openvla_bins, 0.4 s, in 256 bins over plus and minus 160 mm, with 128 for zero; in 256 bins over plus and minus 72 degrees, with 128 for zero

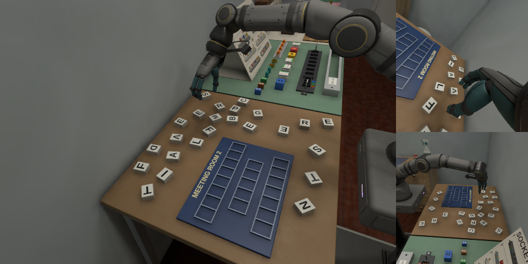R 28 -124 735, 6 76 65, -76 46 -46, 51, tips 13 8 104, 18 71 105, 3 71 105. Base. Camera 556, -6 -76 -65

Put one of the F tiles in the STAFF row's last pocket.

129 140 138 128 128 128 161 128 128 128 128 128 128 128 128 128 128 128 128
